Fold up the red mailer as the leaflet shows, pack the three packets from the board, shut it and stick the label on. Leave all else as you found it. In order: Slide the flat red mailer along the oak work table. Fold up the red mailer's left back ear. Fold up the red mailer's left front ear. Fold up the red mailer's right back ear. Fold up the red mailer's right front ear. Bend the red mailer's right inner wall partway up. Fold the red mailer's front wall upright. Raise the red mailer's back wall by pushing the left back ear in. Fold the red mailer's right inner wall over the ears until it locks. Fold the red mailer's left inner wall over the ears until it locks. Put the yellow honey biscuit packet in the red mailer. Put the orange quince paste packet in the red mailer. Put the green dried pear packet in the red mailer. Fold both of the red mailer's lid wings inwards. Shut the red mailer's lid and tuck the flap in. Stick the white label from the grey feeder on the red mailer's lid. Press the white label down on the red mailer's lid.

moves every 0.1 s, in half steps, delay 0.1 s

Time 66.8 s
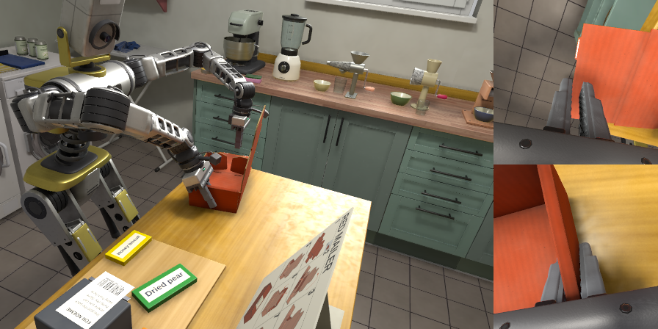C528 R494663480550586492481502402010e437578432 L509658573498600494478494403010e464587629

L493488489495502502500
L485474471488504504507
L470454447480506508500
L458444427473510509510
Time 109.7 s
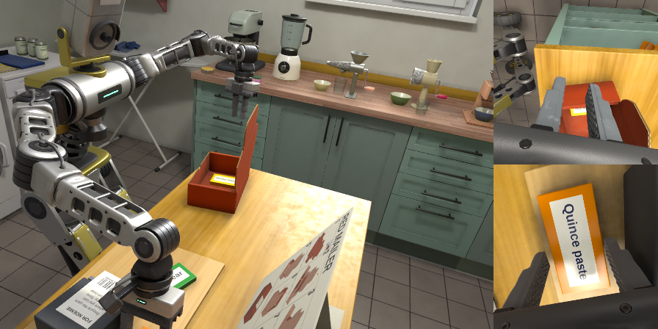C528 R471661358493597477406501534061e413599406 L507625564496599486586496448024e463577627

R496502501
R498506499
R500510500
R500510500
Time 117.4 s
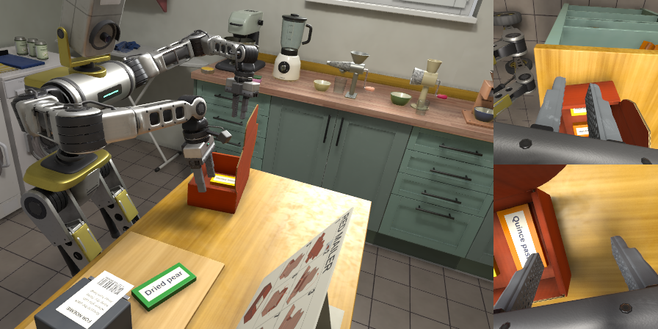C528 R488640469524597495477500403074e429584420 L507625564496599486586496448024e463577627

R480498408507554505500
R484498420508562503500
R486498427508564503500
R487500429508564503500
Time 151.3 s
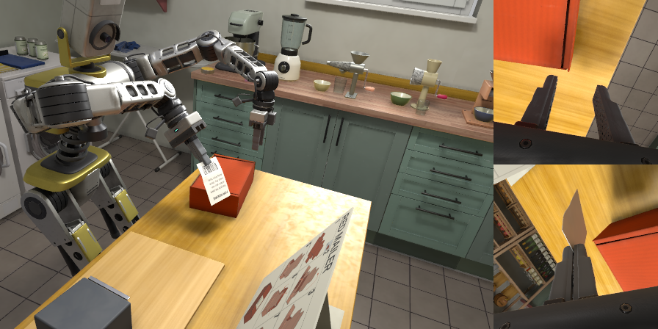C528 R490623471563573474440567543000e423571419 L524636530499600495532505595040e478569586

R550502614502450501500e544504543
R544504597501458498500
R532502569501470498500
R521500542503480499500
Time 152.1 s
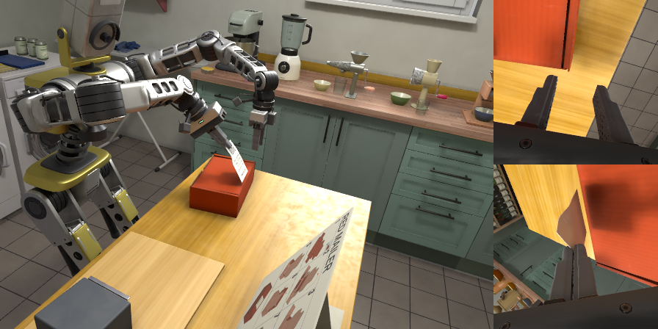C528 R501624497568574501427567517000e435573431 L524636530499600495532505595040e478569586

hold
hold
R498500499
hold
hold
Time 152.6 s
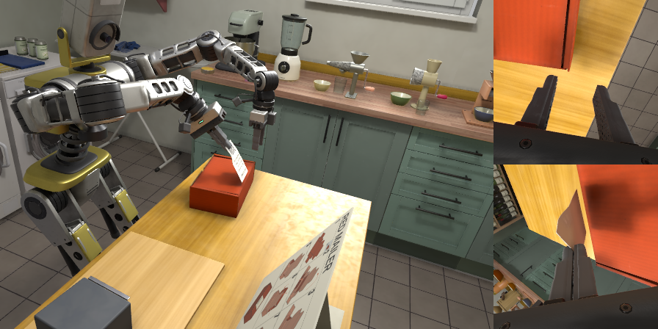C528 R501624497568573501427567517000e435573431 L524636530499600495532505595040e478569586

hold
R502504501
R501508503
R502514505498498499500
R498518506 L498500499
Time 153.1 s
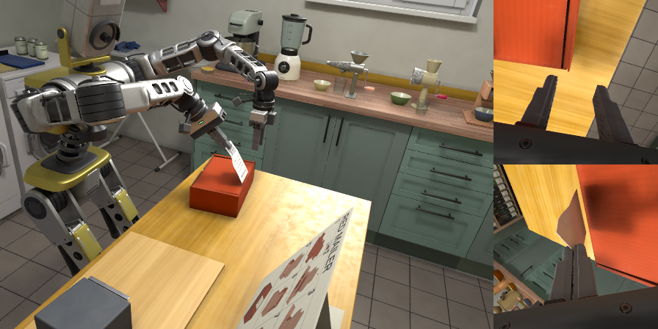C528 R501624497568573501428567517000e435573432 L524636530499600495532505595040e478569586

R482526508 L496502488500498500500
R464532511499500502500 L489504473502498501500
R461534509 L479508448504496501500
R468534506 L469510427504494501500
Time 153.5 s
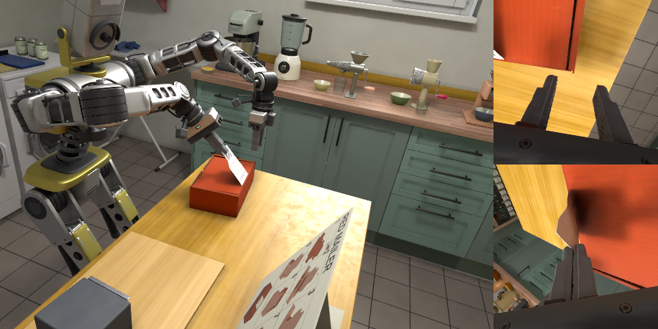C528 R498630499568574501427567516000e437575432 L523636527498600495531505595040e478569584

R475538504 L462512410505492504500
R480540503 L459514402505492504500
R484540503 L458516404505492504500
R489538502e508514503 L463516414504492501500
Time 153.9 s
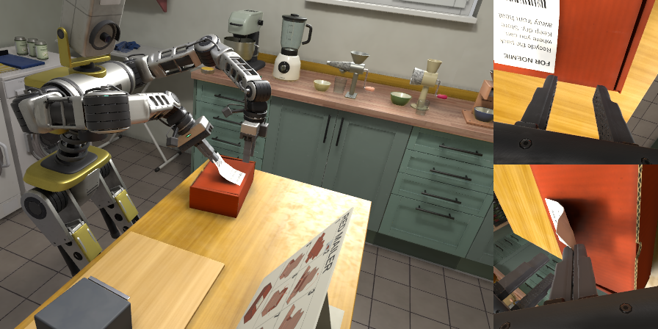C528 R492637500568574501427567516000e438579432 L515639509496600499526502597040e478571569

R495524502 L469524444504494501500
L475532476
L482532496
L489528502
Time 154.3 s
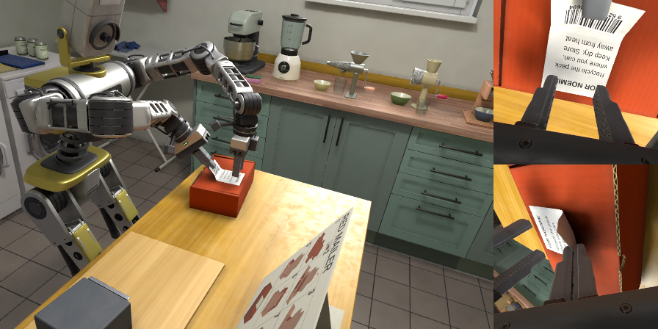C528 R490643500568574501427567516000e439581433 L508644497495600502522499598040e477574557

L497522503
L500518500
L500514500
R500502500500500500512 L500514500
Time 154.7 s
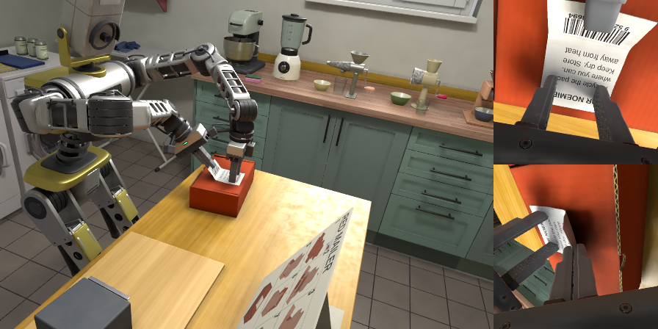C528 R490643501568574500427567516000e439581433 L507648497495600501522500598040e477575558

hold
hold
hold
R500498500
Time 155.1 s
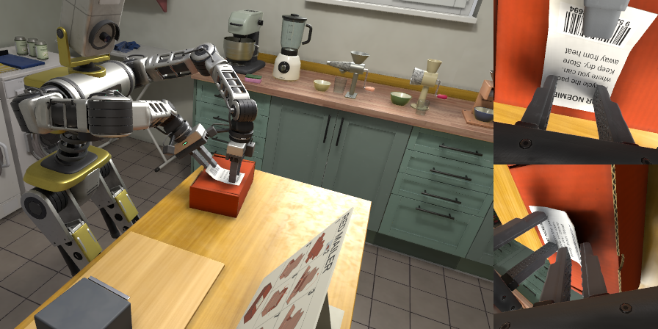C528 R490643501568574500427567516012e439581433 L507648497496600501522500598040e477575558

R492490499
R479480499501500503504
R449472494504500508500
R421466484505498515516
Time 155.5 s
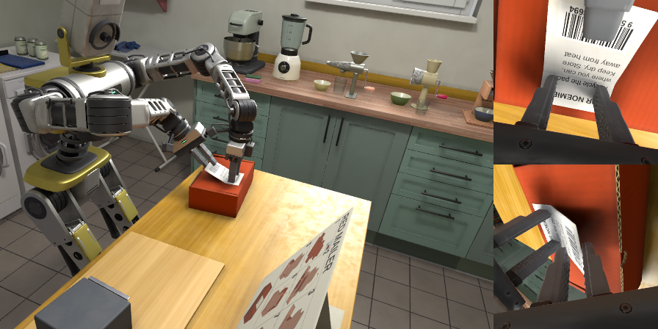C528 R489641501568574501427567516016e439580432 L506648496495600501522500598040e477575558

R428468451506498524500 L501500503
R444470418506500530518 L494488504
R455470401507500532500e393494413 L469482508
R461470397509500535515 L445486512e491460524
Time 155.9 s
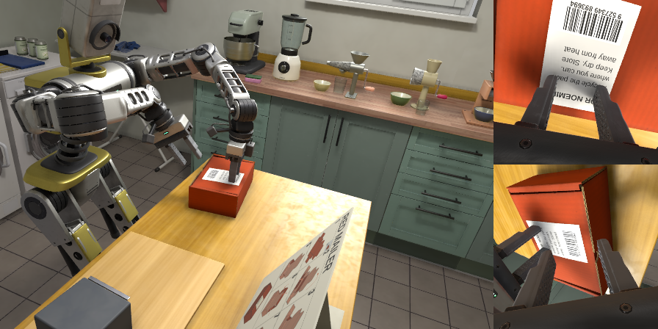C528 R474634491556583504418554518050e426576419 L506648497495600501522500598040e477575558

R466472399509500533500 L454504511
R472476407506500530505 L476520506
R481484429505500523500 L492524504
R488488457503500516500 L497518501
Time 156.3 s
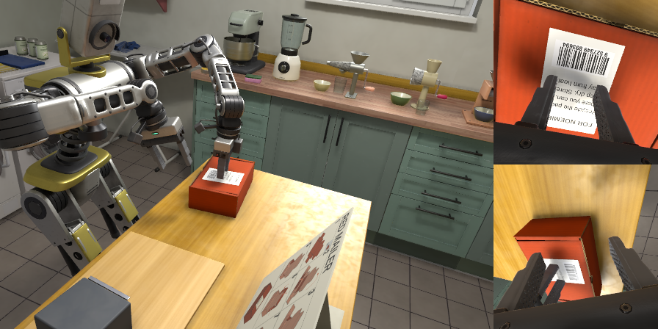C528 R466628470535593510408532520070e405579406 L497648499495600501522500598040e476570562

R495494479
R499500491 L499514502
hold
hold
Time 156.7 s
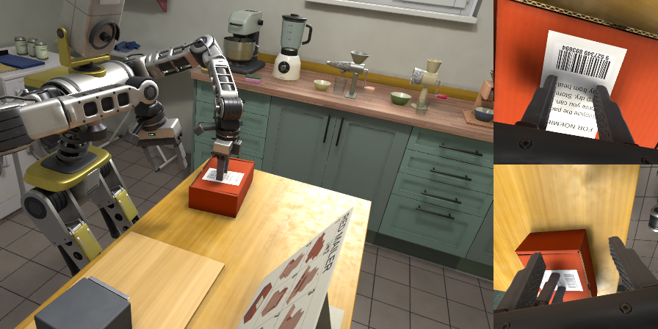C528 R464626464528595511406526521070e401580404 L497649499496600501522500598040e476570562

hold
L499510502
L497498501
R502500501 L490486503
L468482507
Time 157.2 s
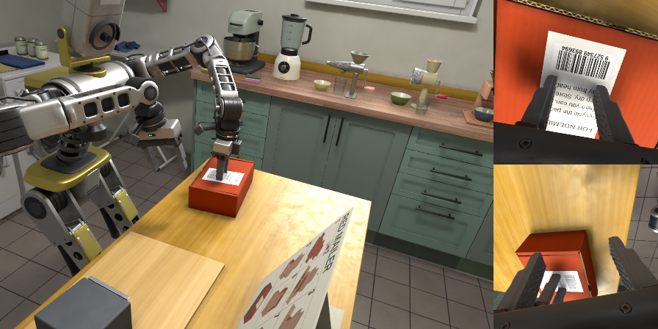C528 R464627464528595511406526521070e401580404 L497648499495600501522500598040e476570562

L445488512
L452506510
L475520506
L493522502
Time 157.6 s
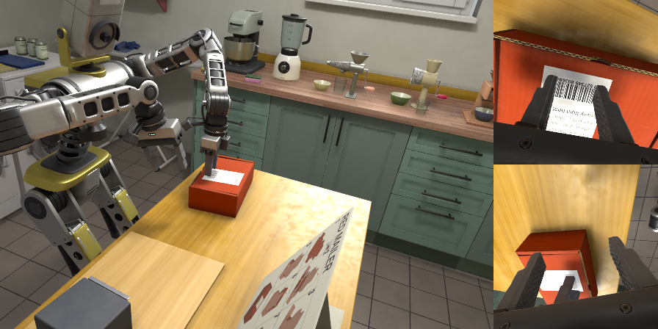C528 R464626464528595511406526521070e401580404 L488647501495600501522500598040e475565565

L498516499
L500512500
hold
L500514500
hold
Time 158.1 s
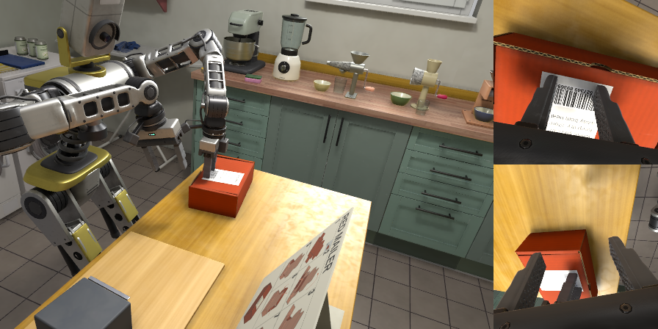C528 R464626464528595511406526521070e401580404 L487649501496600501522500598040e475566565

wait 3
R503500499
R504502499
hold
hold
R501500498
L500512500
L498498499
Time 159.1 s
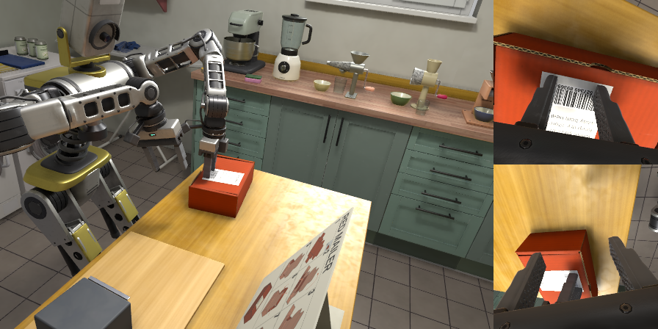C528 R465626464528595511406526521070e401580404 L487649501496600501522500598040e475566565

L497482501
L498454506
L503432516497504501507
L517430548494510500500
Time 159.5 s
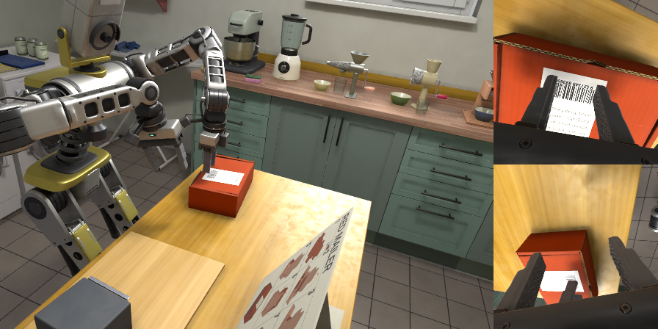C528 R465626464528595511406526521070e401580404 L487642502495600501522500598041e474564567

L529440585492516497507e489470596
L534452606492520497500
L535462610490522498507
L538468614490522498500
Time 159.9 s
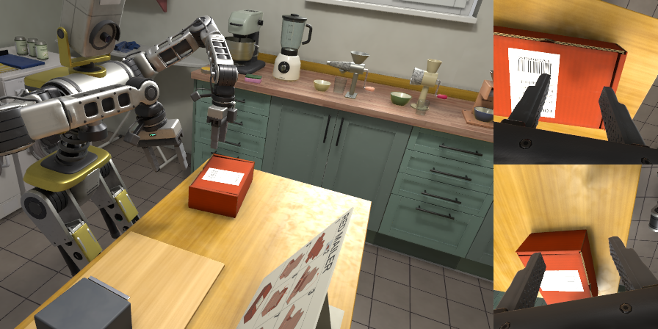C528 R465626464528595511406526521070e401580404 L493630520496600496534505594061e472558585

L538470614491522497509
L533470608492520497500
L531472598492518497500e468520582
L524478575494514498500
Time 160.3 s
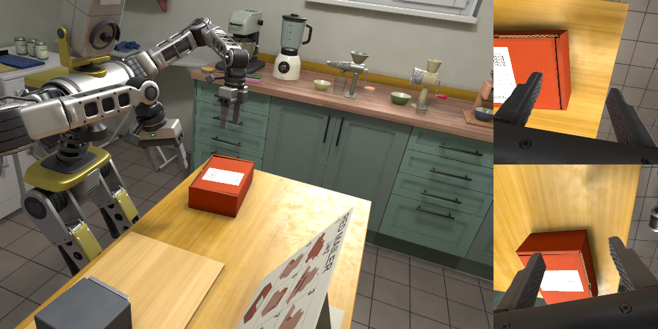C528 R465626464528595511406526521070e401580404 L500624544497599488548512587070e467563610

L515486548498510499500
L508494520500504500500
hold
hold
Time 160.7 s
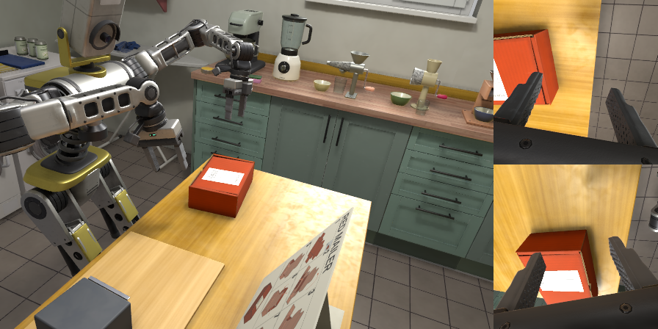C528 R465626464528595511406526521070e401580404 L503621553497599486554513583070e463565619

hold
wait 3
L499500502
hold
L500500500
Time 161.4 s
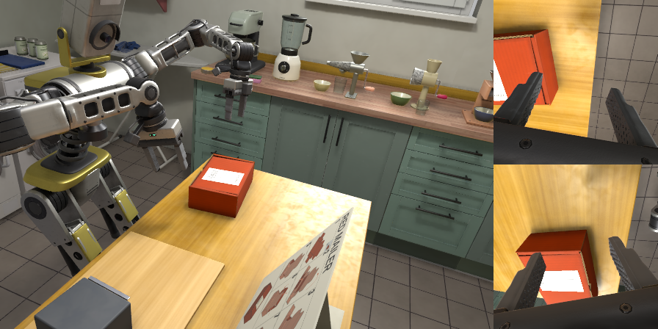C528 R465626464528595511406526521070e401580404 L503621553497599487553513584070e463565619

hold
hold
hold
hold
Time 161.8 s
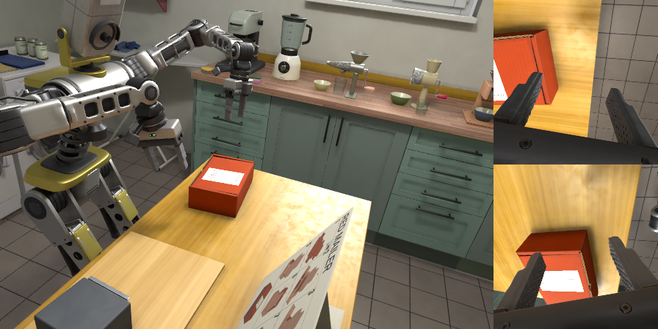C528 R465626464528595511406526521070e401580404 L503621552497599487553513584070e463565619

hold
hold
hold
hold
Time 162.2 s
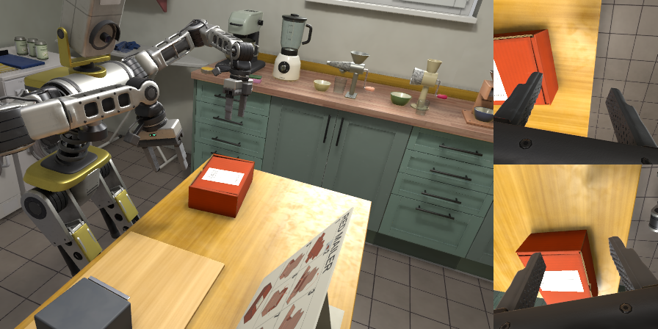C528 R465626464528595511406526521070e401580404 L503621552497599487553513584070e463565619

done
